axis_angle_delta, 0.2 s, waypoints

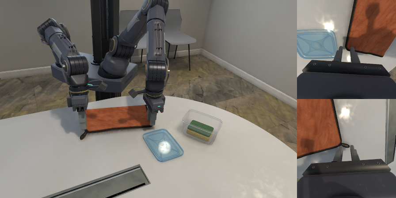R 573 269 51, 25 19 -95, 84 45 31, 24. L 426 494 39, 0 1 -100, -80 -60 0, 24. Camera 1136 664 605, -82 -22 -54, -31 95 8

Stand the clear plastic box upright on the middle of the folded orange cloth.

right position: -0.1 -0.3 4.2; rotation: 0.42 0.05 -0.91 8.9
left position: -0.1 0.4 4.2; rotation: 0.18 -0.06 0.98 8.7
